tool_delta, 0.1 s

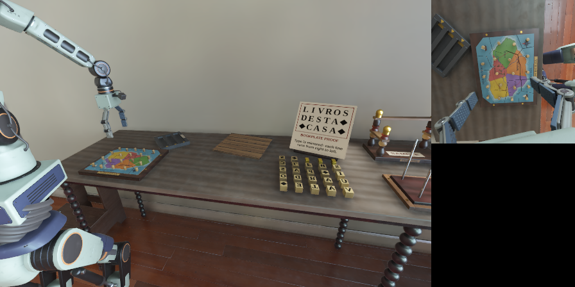R -487 320 908, 1 100 2, -6 2 -100, 130. Base. Camera 488, -3 42 91, 100 7 0

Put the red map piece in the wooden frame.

R495509482500500482500 B500500500
